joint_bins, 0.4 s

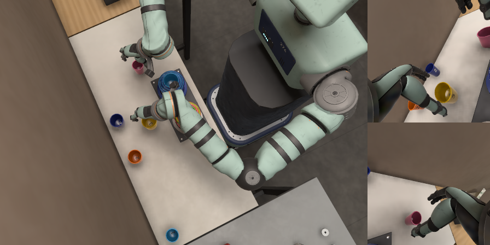R joints 115 59 -103 114 -141 106 -86, 520 -194 153, 0 0 -100, 67 -74 0, 71, tips 13 -3 105, 18 81 105, 3 80 105. L joints 80 34 -58 96 76 -91 78, 561 -6 118, -2 0 -100, -92 40 2, 76, tips 13 5 105, 18 -84 106, 3 -84 105. Torso joints 200. Base. Camera 546 258 1050, -9 -20 -98, -90 44 -1

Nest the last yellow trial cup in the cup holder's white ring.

128 128 128 128 128 128 128 224 128 128 128 128 128 128 128 128 128 120 121 124 115 113 142 118 242 128 128 128 128 128 128 128 128 128 128 128 128 128
